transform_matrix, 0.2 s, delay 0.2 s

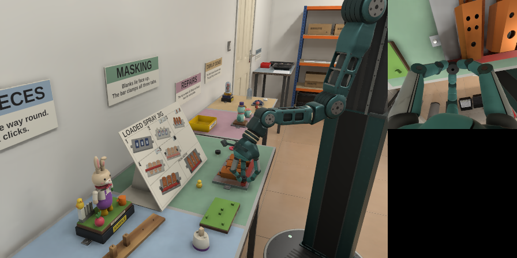R 428 -188 48, -3 -3 -100, -96 29 2, 22, tips 0 -18 152, 17 10 152, -17 10 152. Base. Camera 1217 356 601, -65 -67 -36, -72 69 0
matrix: -0.294 -0.955 -0.030 0.428 -0.955 0.295 -0.033 -0.188 0.040 0.019 -0.999 0.048; gripper: 0.022; thumb: 0.000 -0.018 0.152; index: 0.017 0.010 0.152; middle: -0.017 0.010 0.152
base: 0.000 0.000 0.000

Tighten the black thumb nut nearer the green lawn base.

matrix: -0.314 -0.949 -0.029 0.428 -0.948 0.315 -0.035 -0.188 0.042 0.017 -0.999 0.050; gripper: 0.007; thumb: 0.000 -0.015 0.151; index: 0.014 0.007 0.150; middle: -0.014 0.007 0.150
